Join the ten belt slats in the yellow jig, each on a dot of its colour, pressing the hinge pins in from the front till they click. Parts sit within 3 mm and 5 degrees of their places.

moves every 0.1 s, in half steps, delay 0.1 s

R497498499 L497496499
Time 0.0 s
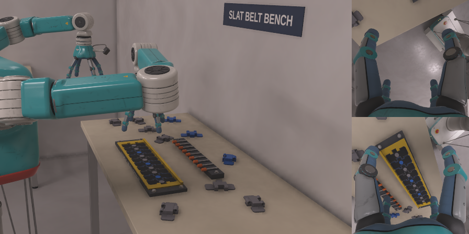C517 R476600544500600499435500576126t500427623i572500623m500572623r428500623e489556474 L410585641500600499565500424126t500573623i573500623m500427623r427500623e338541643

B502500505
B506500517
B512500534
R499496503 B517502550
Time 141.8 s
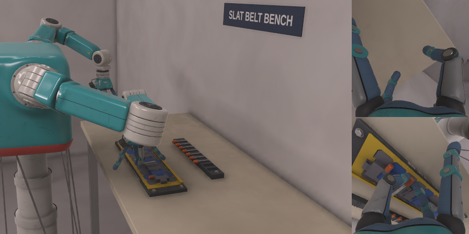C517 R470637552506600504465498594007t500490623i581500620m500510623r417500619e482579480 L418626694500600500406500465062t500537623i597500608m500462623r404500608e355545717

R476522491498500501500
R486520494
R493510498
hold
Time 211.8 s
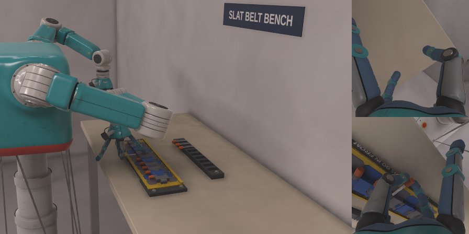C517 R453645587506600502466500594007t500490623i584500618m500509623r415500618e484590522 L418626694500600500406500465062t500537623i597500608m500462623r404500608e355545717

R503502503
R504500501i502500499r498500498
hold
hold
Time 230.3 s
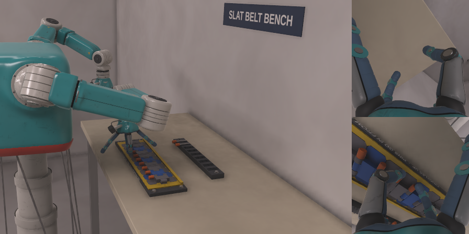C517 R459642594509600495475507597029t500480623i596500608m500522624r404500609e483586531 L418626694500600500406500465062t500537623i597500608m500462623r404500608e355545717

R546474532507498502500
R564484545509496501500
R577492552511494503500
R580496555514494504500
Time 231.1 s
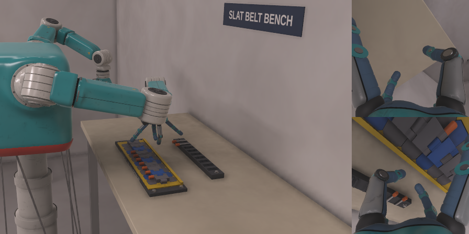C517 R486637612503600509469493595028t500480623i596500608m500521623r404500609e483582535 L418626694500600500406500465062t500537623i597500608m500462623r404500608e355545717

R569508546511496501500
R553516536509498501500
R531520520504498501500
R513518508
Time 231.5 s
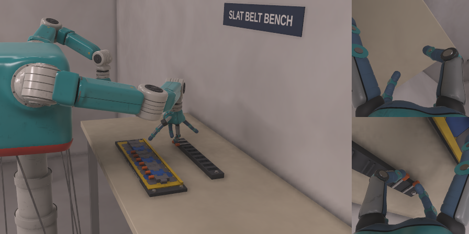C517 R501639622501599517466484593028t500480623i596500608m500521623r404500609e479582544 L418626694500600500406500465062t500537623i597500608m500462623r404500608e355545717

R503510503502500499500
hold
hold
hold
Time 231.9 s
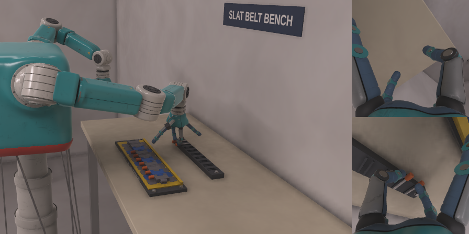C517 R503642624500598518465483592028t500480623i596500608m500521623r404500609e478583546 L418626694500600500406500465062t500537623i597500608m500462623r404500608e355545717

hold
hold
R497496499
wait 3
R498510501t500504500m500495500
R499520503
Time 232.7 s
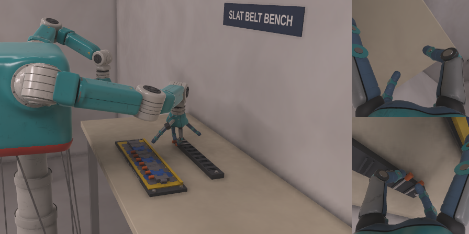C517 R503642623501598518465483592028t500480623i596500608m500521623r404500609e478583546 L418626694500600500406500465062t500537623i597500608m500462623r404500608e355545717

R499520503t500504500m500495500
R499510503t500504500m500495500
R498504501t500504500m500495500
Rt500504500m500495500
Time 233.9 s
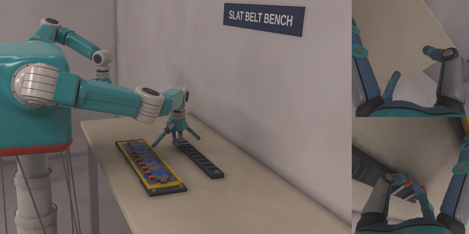C517 R503646624501598518465483592007t500489623i594500610m500509622r407500611e477585547 L418626694500600500406500465062t500537623i597500608m500462623r404500608e355545717

R498494501i495500504r505500504
R498488501i495500504r506500504
R497478499i494500504r506500504
R495470497i494500504
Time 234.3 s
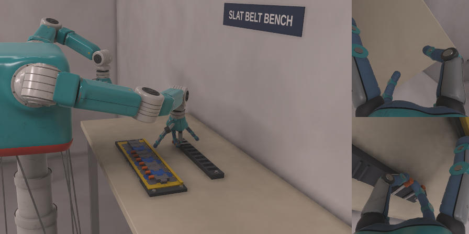C517 R503646624500598518465483592007t500489623i588500615m500510622r413500616e477585547 L418626694500600500406500465062t500537623i597500608m500462623r404500608e355545717

R481462493i494500504r504500502e516480483
R460458485497500499500i494500503
R432468475495500497500r503500502
R408482468493500498500r504500502
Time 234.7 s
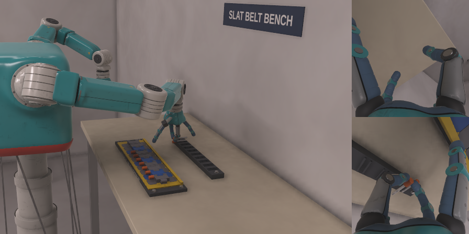C517 R499639623501598518465484592007t500489623i582500619m500510622r418500619e480581543 L418626694500600500406500465062t500537623i597500608m500462623r404500608e355545717

R396492463491500499500i496500502
R394496464491500497500
R393498464491500497500
R393498464491500497500r502500501
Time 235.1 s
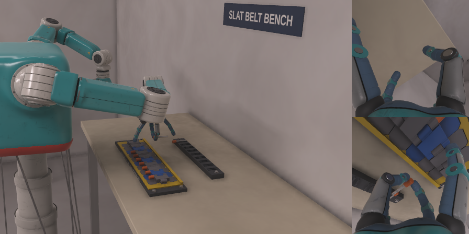C517 R478637615503599512465490593007t500489622i577500621m500510622r422500621e482582537 L418626694500600500406500465062t500537623i597500608m500462623r404500608e355545717

R394498462491500499500
R396502463491500499500
R409512470491500499500e489510520
R427520474493500498500
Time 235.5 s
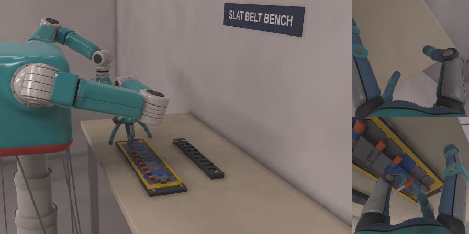C517 R456637608506600506465496594007t500489622i576500622m500510622r424500622e481585538 L418626694500600500406500465062t500537623i597500608m500462623r404500608e355545717

R455524485
R479524492498500501500
R493514498
R498502501t500509495m500490495
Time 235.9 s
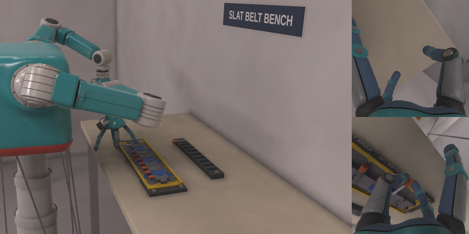C517 R445642604507600503465500594007t500489622i576500622m500510622r424500622e479588541 L418626694500600500406500465062t500537623i597500608m500462623r404500608e355545717

hold
hold
Ri506500497r495500497
Rr494500497
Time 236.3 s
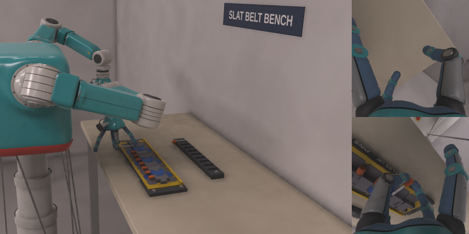C517 R445643604506600502465500594007t500489622i576500622m500510623r424500622e479588541 L418626694500600500406500465062t500537623i597500608m500462623r404500608e355545717

Ri506500497r494500497
Ri506500497r494500497
Ri506500497r494500497
Ri504500497
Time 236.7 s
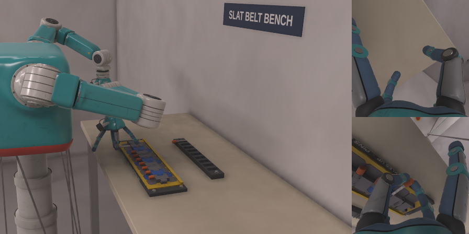C517 R445643604506600502465500594007t500489622i583500619m500510623r417500619e479588541 L418626694500600500406500465062t500537623i597500608m500462623r404500608e355545717

Rm500489494
Ri502500498r498500498
hold
hold
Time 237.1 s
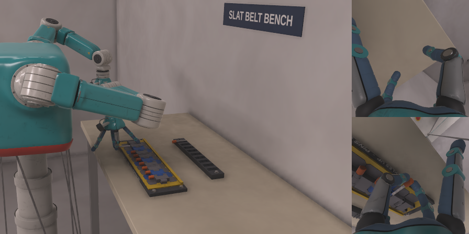C517 R445643604506600502465500594007t500489622i584500618m500510623r413500616e479588541 L418626694500600500406500465062t500537623i597500608m500462623r404500608e355545717

R498508501501500497500
R500516500501502496500
R503514501
R503506501
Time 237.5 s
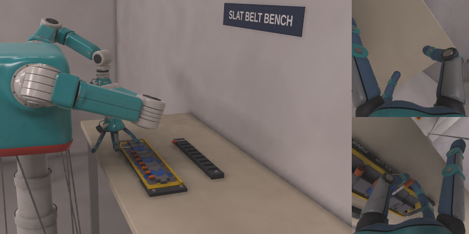C517 R445645604508600503466500594007t500489622i585500618m500510623r412500615e479589541 L418626694500600500406500465062t500537623i597500608m500462623r404500608e355545717

R503502501
R503500501
R503498501
hold
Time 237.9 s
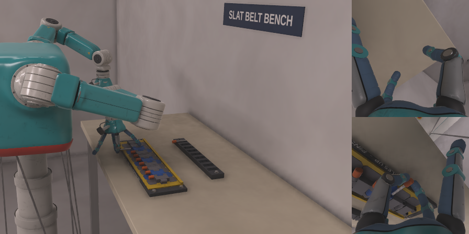C517 R446646605508600503466500594007t500489622i585500618m500510623r412500614e478589541 L418626694500600500406500465062t500537623i597500608m500462623r404500608e355545717

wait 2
R499496498
R502494499
hold
R504496501
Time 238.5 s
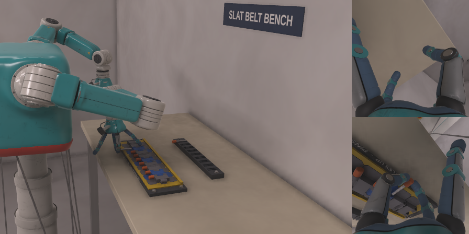C517 R447646605508600503466500594007t500489622i585500618m500510623r412500614e479589541 L418626694500600500406500465062t500537623i597500608m500462623r404500608e355545717

R507498502
R508498504
R510496505
R512496505
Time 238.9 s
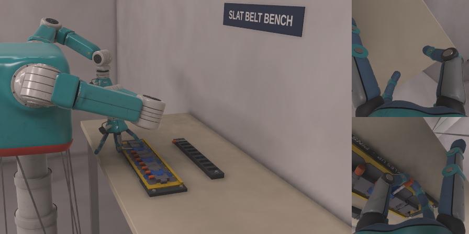C517 R448646605508600503466500594007t500489622i585500618m500510623r412500614e479589541 L418626694500600500406500465062t500537623i597500608m500462623r404500608e355545717

hold
hold
hold
Rt500504498i501500499m500494497r498500498
Rt500501500i501500500m500499500r499500500
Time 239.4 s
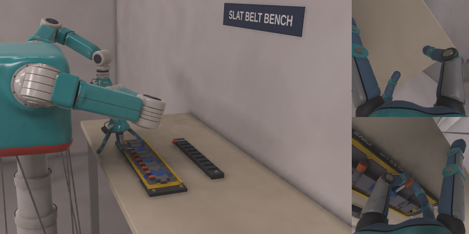C517 R450645606508600503466500594007t500489622i585500618m500510623r412500614e479589541 L418626694500600500406500465062t500537623i597500608m500462623r404500608e355545717

Rt500498500m500501500r500500501
Rt500497500m500503500r501500501
Rt500496499m500504499r501500500
Rt500493500i503500498m500508500r499500499
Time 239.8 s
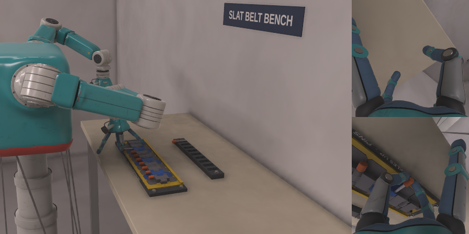C517 R450645606508600503466500594011t500487623i585500618m500512623r411500614e479589541 L418626694500600500406500465062t500537623i597500608m500462623r404500608e355545717

Ri507500495m500508500r495500496
Ri508500494r494500496
Rt500498500r495500496
Ri504500496
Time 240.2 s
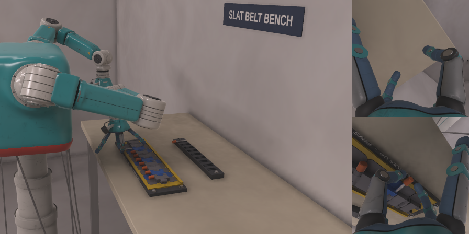C517 R450645606508600503466500594025t500481623i590500614m500519623r407500611e479589541 L418626694500600500406500465062t500537623i597500608m500462623r404500608e355545717

R492498496i504500497r498500498
R482498491
R480496483497502499500
R489494478496508499500i503500497
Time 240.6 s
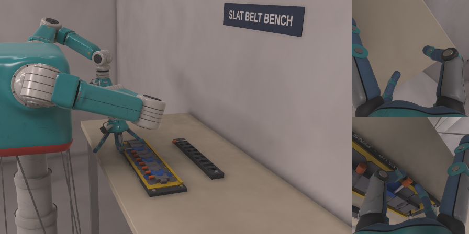C517 R448645605508600503466500594028t500480623i593500611m500520623r406500610e479589541 L418626694500600500406500465062t500537623i597500608m500462623r404500608e355545717

R497494478492512500500i503500497
R504494480489514499500
R507496487494510500500i502500498
R511496496
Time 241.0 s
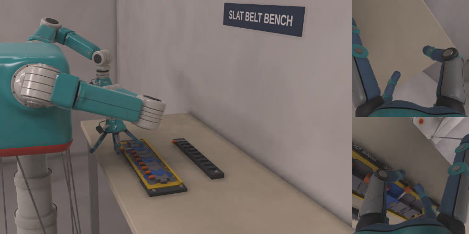C517 R447645600509600496473506596028t500480623i594500611m500520623r406500610e479589540 L418626694500600500406500465062t500537623i597500608m500462623r404500608e355545717

R516498503498502501500
R519498509i502500498
R522498510
R524496509m500500501
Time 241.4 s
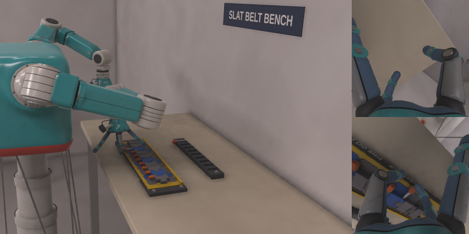C517 R450645601508600495475507597027t500480623i593500611m500520623r406500610e479588540 L418626694500600500406500465062t500537623i597500608m500462623r404500608e355545717

R530496509i502500498m500501501
R530498509
R537498512i502500498
R544498514i502500498
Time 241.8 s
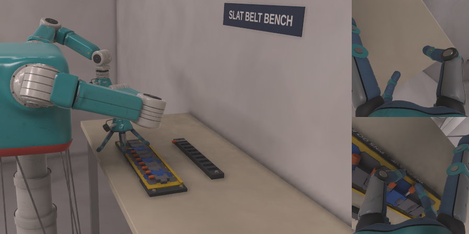C517 R453645602507600494473507596027t500480623i592500612m500520623r406500610e480588540 L418626694500600500406500465062t500537623i597500608m500462623r404500608e355545717

R532498509i502500498
R520498504
hold
Ri504500497m500502501
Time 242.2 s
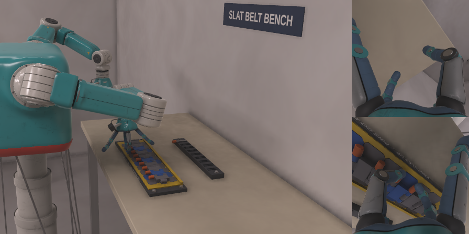C517 R457644604507600495473507596027t500480623i590500614m500520623r405500610e480587540 L418626694500600500406500465062t500537623i597500608m500462623r404500608e355545717

hold
R510496499
R498496494i503500497
R491490492i503500497
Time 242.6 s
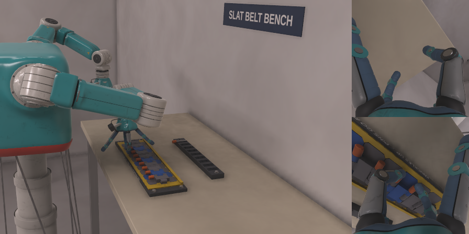C517 R457644604507600495474507596028t500480623i593500612m500521623r405500610e480587540 L418626694500600500406500465062t500537623i597500608m500462623r404500608e355545717

R490482495i503500497
R501472502502500499500
R514468510m500499499
R534470523504498501500
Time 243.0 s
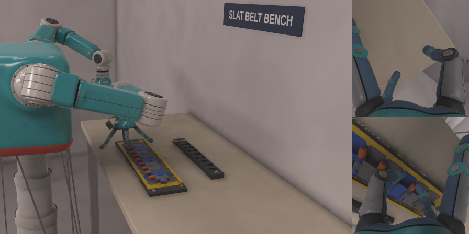C517 R456641603508600495475507597029t500480623i593500612m500522624r405500610e481586540 L418626694500600500406500465062t500537623i597500608m500462623r404500608e355545717

R556478537509496501500
R571488547511496503500
R579494553514494504500
R582498554516494503500
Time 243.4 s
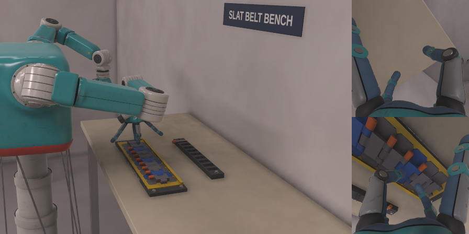C517 R467637610507600501473501596028t500480623i593500611m500521623r405500610e481582540 L418626694500600500406500465062t500537623i597500608m500462623r404500608e355545717

R584498554516494503500
R584496554516492503500
R582498554516492503500
R574504548514494504500
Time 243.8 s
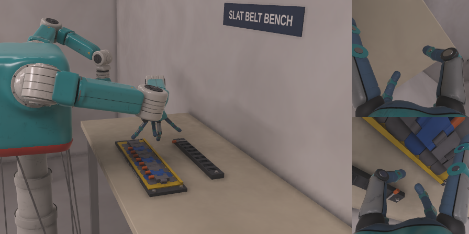C517 R485637622503599512468490594028t500480623i593500611m500521623r405500610e480582544 L418626694500600500406500465062t500537623i597500608m500462623r404500608e355545717

R561514540509496503500
R542518529506498500500
R521520514
R509514503502500499500
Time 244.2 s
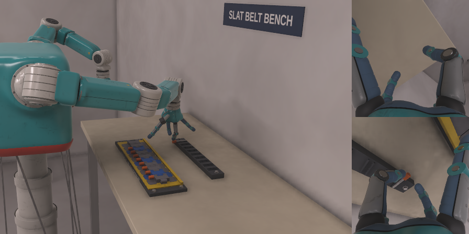C517 R498640631500598519465482592028t500480623i593500611m500521623r405500610e475582553 L418626694500600500406500465062t500537623i597500608m500462623r404500608e355545717

R502506499
hold
R497498499
hold
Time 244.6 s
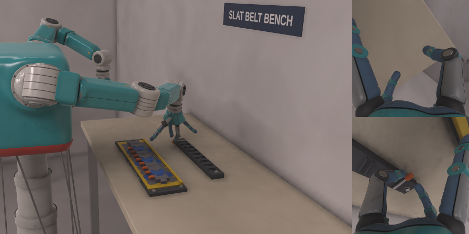C517 R500642632500598520465481592028t500480623i593500611m500521623r405500610e474582554 L418626694500600500406500465062t500537623i597500608m500462623r404500608e355545717

R500504500t500504500m500496500
R499516503497500499500
R497520505t500504500m500496500
R497514505497500499500t500504500m500495500
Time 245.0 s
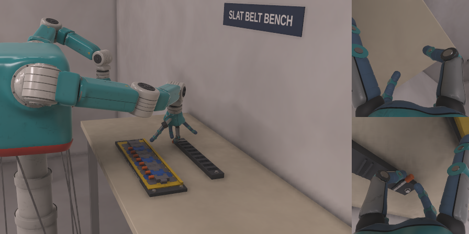C517 R500644632500598519465482592023t500482623i593500611m500518623r405500610e473583555 L418626694500600500406500465062t500537623i597500608m500462623r404500608e355545717

R498506501t500504500
Rt500504500m500495500
Rt500504500m500495500
R500496500t500504500m500495500
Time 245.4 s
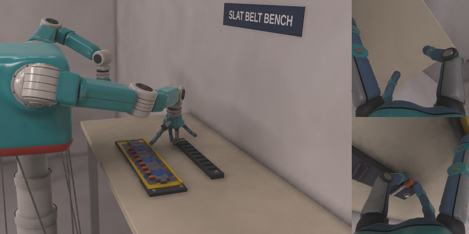C517 R500646632501598518465483592013t500487623i593500611m500514623r405500610e471584557 L418626694500600500406500465062t500537623i597500608m500462623r404500608e355545717

Rt500504500m500495500
R498496501t500502499m500496498r499500499
Rt500505497i501500499m500490494r501500501
Rt500508495i498500502m500486491r504500503
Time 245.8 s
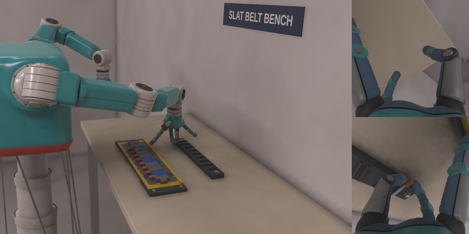C517 R500646632501598518465483592009t500489624i593500611m500511624r405500610e471584557 L418626694500600500406500465062t500537623i597500608m500462623r404500608e355545717

Rt500509495i495500504r506500505
Rt500510495i495500504r506500504
Ri495500504m500488494r505500504
R498492501r506500504
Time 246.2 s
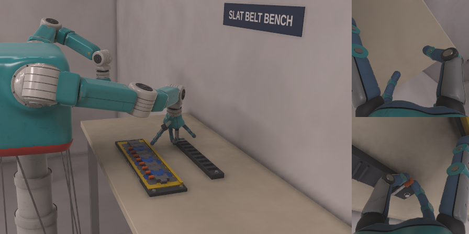C517 R500646632501598518465483592007t500489623i589500615m500510622r410500614e471584557 L418626694500600500406500465062t500537623i597500608m500462623r404500608e355545717

R497484499i497500502r506500504
R499474498m500487493r504500502
R490466495r503500502
R472458490i499500501r503500502e525482473
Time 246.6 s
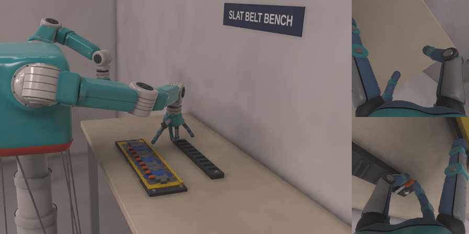C517 R500644633501598518465483592007t500490623i585500617m500510623r417500618e472583556 L418626694500600500406500465062t500537623i597500608m500462623r404500608e355545717

R444462482496500499500
R418474471493500498500r501500500
R401488466493500498500
R396494463491500497500
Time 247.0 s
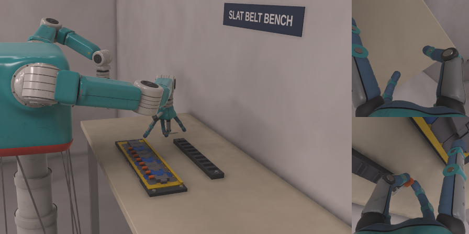C517 R489637629502599516465486593007t500490623i584500618m500510623r420500620e477580549 L418626694500600500406500465062t500537623i597500608m500462623r404500608e355545717

R393498464491500497500i501500499r503500501
R393498464491500497500
R393498464491500499500r504500502e497504503
R393498464491500499500
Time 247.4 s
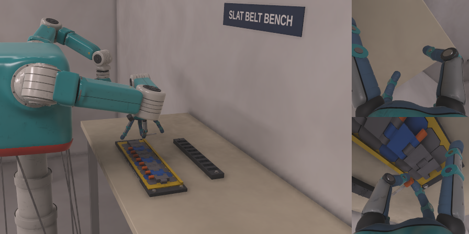C517 R467636621505599509465493593007t500490623i582500619m500510623r421500620e479583546 L418626694500600500406500465062t500537623i597500608m500462623r404500608e355545717

R402506468491500499500
R416518472493500498500
R442524480496500499500
R469524489
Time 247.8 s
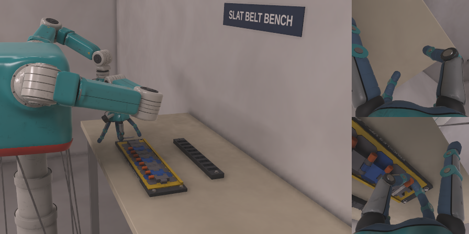C517 R446639614506600504465499594007t500490623i581500620m500510623r424500622e476585549 L418626694500600500406500465062t500537623i597500608m500462623r404500608e355545717

R488518495498500501500
R496508499
hold
hold
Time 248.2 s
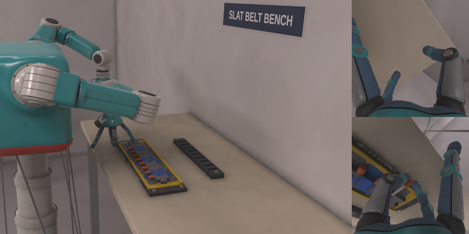C517 R442643613506600502465500594007t500490623i581500620m500510623r424500622e475588549 L418626694500600500406500465062t500537623i597500608m500462623r404500608e355545717

hold
Ri502500499r494500497
hold
Rr494500497
Ri502500499r494500497
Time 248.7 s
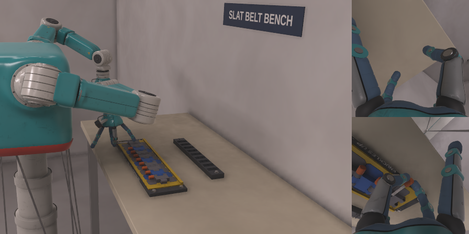C517 R442643613506600502465500594007t500490623i582500620m500510623r419500619e475588549 L418626694500600500406500465062t500537623i597500608m500462623r404500608e355545717

Ri502500499r494500497
Ri502500499
Ri502500499
Ri502500499r498500498
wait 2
R500506500
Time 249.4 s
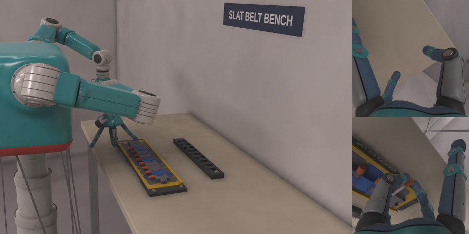C517 R442643613506600502465500594007t500490623i585500618m500510623r414500617e475588549 L418626694500600500406500465062t500537623i597500608m500462623r404500608e355545717

R500514500498502501500
R500514500
R503508501
R504502501
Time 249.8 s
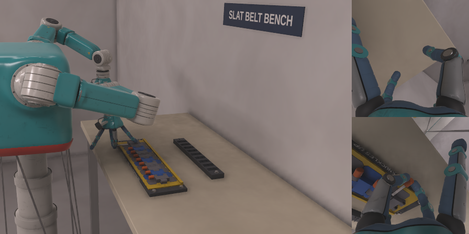C517 R442645613506600501466501594007t500490623i585500617m500510623r415500617e474589550 L418626694500600500406500465062t500537623i597500608m500462623r404500608e355545717

R504500501i502500498r498500498
hold
R502498499501500502500
Ri504500497
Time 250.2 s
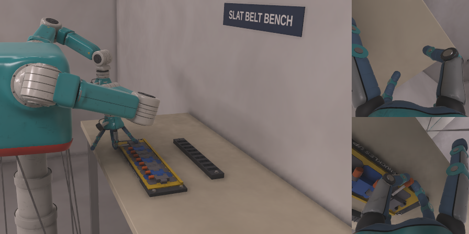C517 R443646613506600502466501594007t500490623i586500617m500510623r415500618e474589549 L418626694500600500406500465062t500537623i597500608m500462623r404500608e355545717

Ri505500497r498500499
Ri505500496
R503500501
R505500503
